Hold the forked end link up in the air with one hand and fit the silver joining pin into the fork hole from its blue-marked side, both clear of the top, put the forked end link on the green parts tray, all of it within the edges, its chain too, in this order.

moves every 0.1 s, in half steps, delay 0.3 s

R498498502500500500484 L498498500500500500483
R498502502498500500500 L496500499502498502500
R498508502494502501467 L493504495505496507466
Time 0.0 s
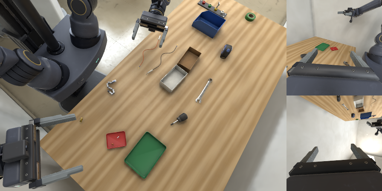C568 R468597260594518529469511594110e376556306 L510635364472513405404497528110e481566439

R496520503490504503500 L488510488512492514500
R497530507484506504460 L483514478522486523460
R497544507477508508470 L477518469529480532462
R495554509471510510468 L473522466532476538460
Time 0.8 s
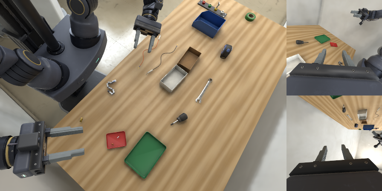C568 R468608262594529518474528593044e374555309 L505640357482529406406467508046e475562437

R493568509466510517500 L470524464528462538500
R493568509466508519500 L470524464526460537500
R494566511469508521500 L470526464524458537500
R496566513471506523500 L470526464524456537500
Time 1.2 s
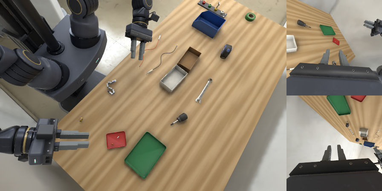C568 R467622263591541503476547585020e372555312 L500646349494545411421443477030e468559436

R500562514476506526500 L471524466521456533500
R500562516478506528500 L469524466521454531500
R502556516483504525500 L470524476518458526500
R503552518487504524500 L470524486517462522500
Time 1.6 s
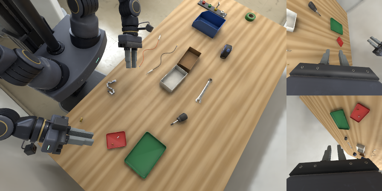C568 R466638266582555487471561573020e371555311 L493652340507561421454432443030e466557433

R502546516489504524500 L469524495519468517500
R502536514493504519500 L474520500516476512500
R501526510494502513500 L479516505511482506500
R503520510495502509500 L481516509509486505500
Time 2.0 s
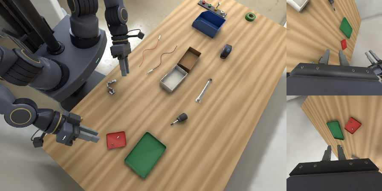C568 R467649269571567478462563568020e374556307 L487657336516573433483435425030e463556425

R501520510496502511500 L481514509509488505500
R500522510498502512500 L481514509511488504500
R500528512496500517500 L473520512515482506500e467494469
R502542516491502524500 L460530518521474507500
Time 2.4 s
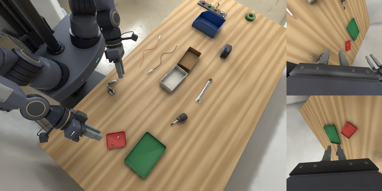C568 R468653270566571475458562566020e377556305 L483660337519578440494440420030e458554420

R503554520490502530500 L449538524526468508500
R505558521488502530500 L448542528527464508500
R503556522490504530500 L448542528527462506500
R503554522490504530500 L446542528527462504500
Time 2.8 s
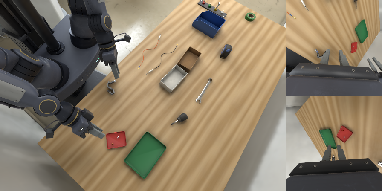C568 R468661273555578470451559564020e383557301 L477665340523586454509451414030e451552413

R503548520492502527500 L447538526525466504500
R503540518493500523500 L453534525523468503500
R500528514496500517500 L464524519518474501500
R500518510498502512500 L474516516514484500500
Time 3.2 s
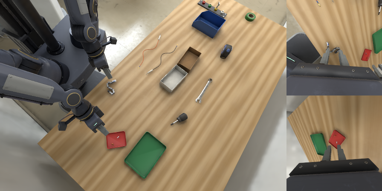C568 R469673277536586464440551562020e398560293 L466674345529593478535468412030e441553401

R499510506 L485508508506492501500
R501504504498500502500 L493504505502496500500
hold
hold
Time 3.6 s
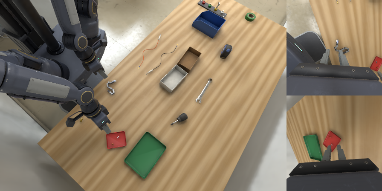C568 R470679279526589461435545561020e410563291 L459679349530595494549479415030e435556392

hold
hold
hold
R498496502
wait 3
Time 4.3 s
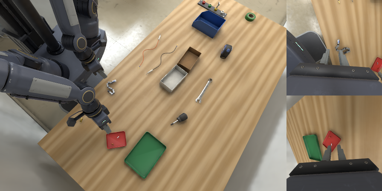C568 R470679279526588461435546560020e410563291 L459679349530595494549479416030e435556391

hold
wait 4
R502502502503500504493 L502502502502500502490
R504506497505500507500 L506504501504500501500
R511514490510500515500 L512510498507500503500
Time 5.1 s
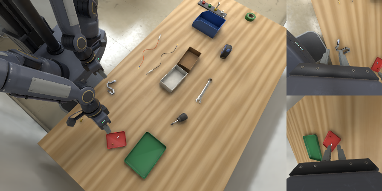C568 R470678279526588461435546560020e410563291 L459679349530595494549479416030e435556391

R514520486515502520500 L516516496509500505500
R520526483518502524500 L521524493513500506500
R522528483520500527500 L525528492515500506500e550524456
R523530480523500529500 L525530492517500506500e561528459
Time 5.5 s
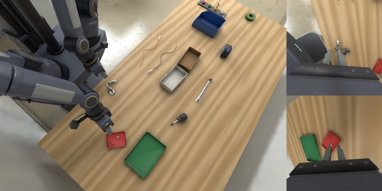C568 R472681277517593467431535563013e414566288 L462681348528596499550484415020e439557388

R522528483522500527500 L521526493513502506500e557526465
R516524487517500522500 L516522496511502504500e541522474
R511520492513500516500 L512518498507500503500e523518478
R506516497507500509500 L506512499
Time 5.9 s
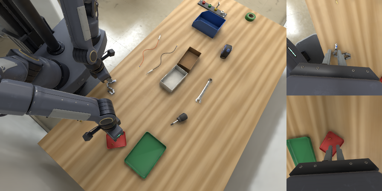C568 R476687273500598480427514567013e420573282 L466687346525597509550495414020e447561381

R504510499503500504500 L502506500
R500506500 L500502502500500500500
R500502500500500500500 L500502502
hold
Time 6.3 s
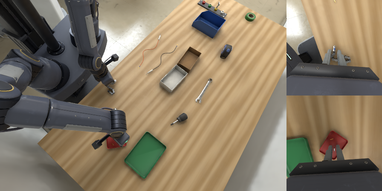C568 R478691271490599488426500568013e426580276 L468690345522597513550500413020e452565377

hold
hold
hold
hold
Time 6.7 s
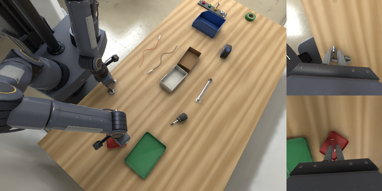C568 R479692271490599489426500568013e426581276 L469691345522597513550500413020e453565376

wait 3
R498500502 L498500502
R498502502500502500500 L498502502
R498504502500504500500 L498506502
R498504502500504500500 L498510502
R499502504 L498510502
R499500504500502500500 L498510502
hold
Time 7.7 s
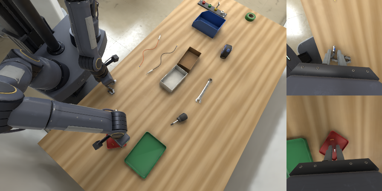C568 R478693271489599489427500569013e427582276 L468691345522597513550500413020e453566375

L500504502
hold
R498500502498500500487 L500502502500500500480
L498500502
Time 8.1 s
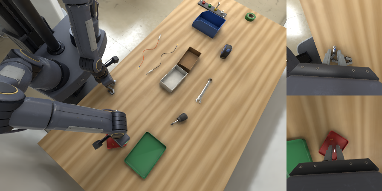C568 R478693271489599489428500570013e427582276 L468693345522597513550500413020e452567373

R498498502500500500500
hold
hold
hold
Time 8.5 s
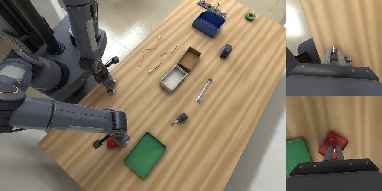C568 R478693271489599488428500570012e427582276 L468694345522597513550500413020e452567373

hold
hold
hold
hold
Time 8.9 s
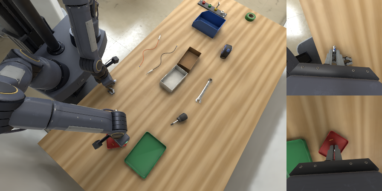C568 R478693271489599489428500570004e427582276 L468694345522597513550500413009e452567373

hold
hold
hold
hold
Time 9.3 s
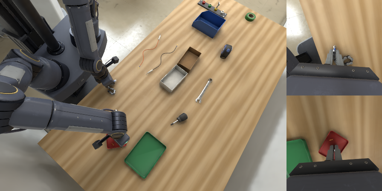C568 R478693271489599489428500570004e427582276 L468694345522597513550500413008e452567373

hold
R500492502 L505492503500502500500
R500484502 L510484502500504500500
R501472506500496498500 L518474501500508498500
R503464510502492498500 L524464500500512498500
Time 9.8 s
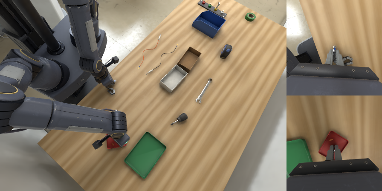C568 R478693271489599489428500570004e427582276 L468694345522597513550500413008e452567373

R507458517505482495500 L533456501501522496500
R514460524509472493500 L536454501501530494500
R517466532511460490500 L536454501501542492500
R522470539512454488500 L535454503500552490500
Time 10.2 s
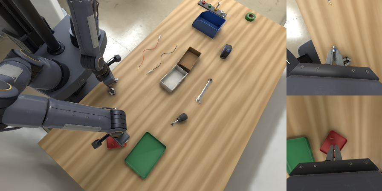C568 R479687272491599489426500567004e423579277 L473688345524596511543500410008e455564380

R522472541512452486500 L535458503502560488500
R522472541510452484500 L535460503500562486500
R522472539508450485500 L535464501498560488500
R522472541508450483500 L535466503498558488500
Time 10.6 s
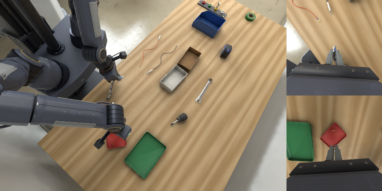C568 R482681278499600495412501547004e419577276 L479680345531595505518499402008e456560388

R522472539505452481500 L535468503496558488500
R524470541505452481500 L535468503494558489500
R522472541503452481500 L533470501494556489500
R522472539503452479500 L533472501495558491500
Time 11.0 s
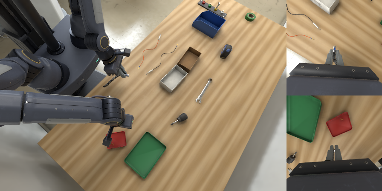C568 R487676286510599503401510514004e415576275 L487673345538592490475499403008e458557399

R522472539501454478500 L531474501493556493500
R522470541498454476500 L533476501491556493500
R520474537497458478500 L529480502493550493500
R517476532497462480500 L526482500493544495500
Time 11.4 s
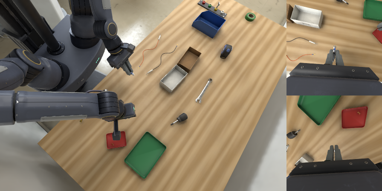C568 R492670294522597511405524481004e411577273 L494667345537588471438500421008e461555412

R516478528497466482500 L524484498493542495500
R514478528497468482500 L522486501493540497500
R514480528495470482500 L522488501493538497500
R515478530495468479500 L522488501491540497500
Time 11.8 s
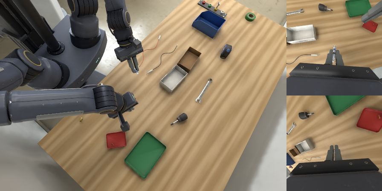C568 R496665301532593518420537452004e408578271 L500662345527585454414499448008e468557425

R517476532494466477500 L524488498491542497500
R519472534492464475500 L526488500490546500500
R519472536490462473500e501510492 L526488498490550500500e583592570
R522470539488460472500e502512490 L530486500488552500500e589616568
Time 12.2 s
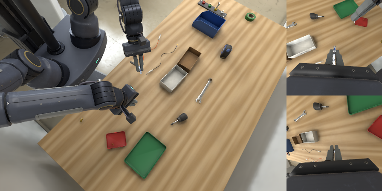C568 R500660308541588524442546433004e407581268 L506660345512581443403499478008e481567440

R520470539487460470500e504514487 L530486500488552500500e587630554
R520470539487460468500e504518487 L530490500490550501500e578632533
R520470537485462466500 L528492498490550501500e568618506
R520470537485464466500 L528492496490550503500e560610483
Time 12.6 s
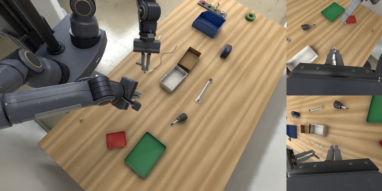C568 R504655314549582530468549419004e407582267 L511657344494578437400499508008e494582451

R520468537485464466500 L526492496492548503500e552596468
R520468537483466466500 L526496496493548505500e545578451
R520468539481466464500 L526496496493548505500e539558436
R520468539481468464500 L522496497495546505500
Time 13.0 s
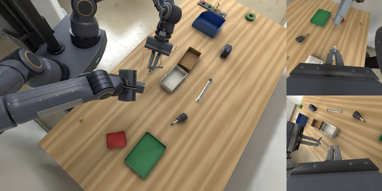C568 R508649322558573536503543410004e408585265 L517655344470572438410499543008e508606454

R520468537480470463500e517520491 L522496499495542505500
R519470536480472463500e521526489 L518496499495536505500
R519478536481476468500e525520494 L512498498497526505500
R521490533484482474500e531512503 L506498499498516502500
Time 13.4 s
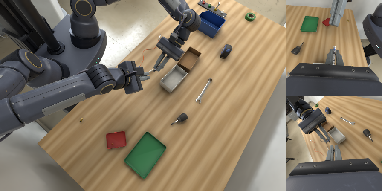C568 R514642331566561543537523410004e412589263 L524655344446567450432500573008e517621439

R525504529489490483500e534502511
R526516524495494491500e539500514 L498498500500502500500
R525520520e539500516
R520522515500500498500
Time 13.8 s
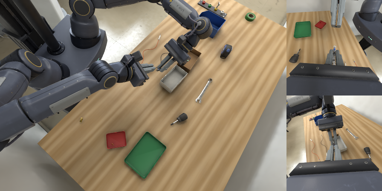C568 R518639338571552547553503415004e417592263 L527655343436564458445500583008e519624432

R514516510
R507508507
R503504504
hold
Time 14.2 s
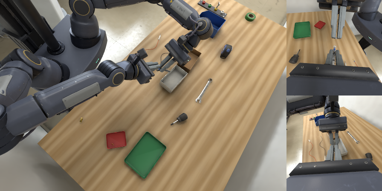C568 R523643342572551547555500416004e423591266 L526655343436564458445500584008e519624432

hold
hold
hold
hold
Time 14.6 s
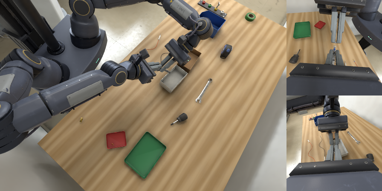C568 R524644342572551547555500416004e424591267 L526655343436564458445500584008e519624432

R496498499
hold
hold
hold
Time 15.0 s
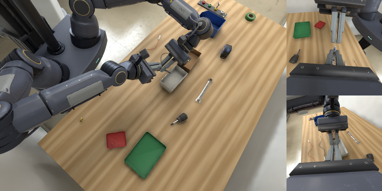C568 R524644342572551547555500416004e424591267 L526655343436564458445500584008e519624432

hold
hold
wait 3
R498500502
R503502504502502502500
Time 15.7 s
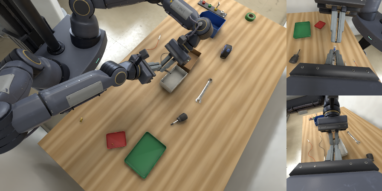C568 R524644342572551547555500416004e424591266 L526655343436564458445500584008e519624432

R505506505
R509508507505504503500
R509508507505504503500
R507508507505504503500
R503506504
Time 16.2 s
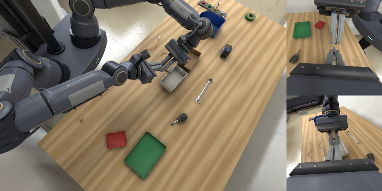C568 R525645343572551547554502416004e425591267 L526655343436564458445500584008e519624432

R498504502502502500500 L496498501
R498502500
hold
hold
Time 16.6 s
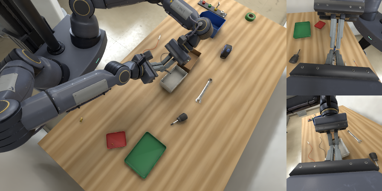C568 R527646343572551547552505415004e428591268 L526655343436564458445500584008e519624432

R496500501
hold
R496502501
R496502499
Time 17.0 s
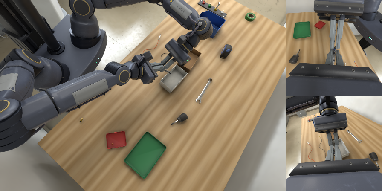C568 R527647343572551547551505414004e428591268 L526655343436564458445500584008e519624432

R496502499
R496502499
R496502501 L498498500
hold
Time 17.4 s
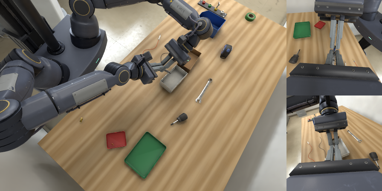C568 R527647343572551547551505414004e428591268 L526655343436564458445500584008e519624432

hold
R496502503
R496502501
hold
